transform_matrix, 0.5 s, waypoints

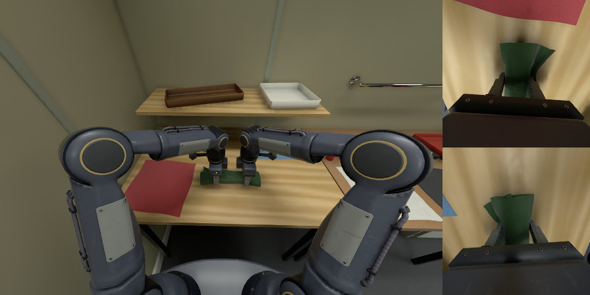R 448 -107 14, -3 0 -100, -100 3 3, 55. L 449 20 15, 0 0 -100, 100 -3 0, 46. Base. Head 0 42. Camera 56 0 549, 74 0 -67, 0 -100 0
right matrix: -0.028 -0.999 -0.029 0.448 -1.000 0.029 -0.004 -0.107 0.004 0.029 -1.000 0.014; gripper: 0.055
left matrix: 0.028 1.000 0.004 0.449 1.000 -0.028 0.004 0.020 0.004 0.004 -1.000 0.015; gripper: 0.046
base: 0.000 0.000 0.000
head: -0.001 0.735

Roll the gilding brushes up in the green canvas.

right matrix: -0.028 -0.999 -0.039 0.453 -1.000 0.029 -0.003 -0.107 0.004 0.039 -0.999 0.013; gripper: 0.102
left gripper: 0.044
head: -0.001 0.736
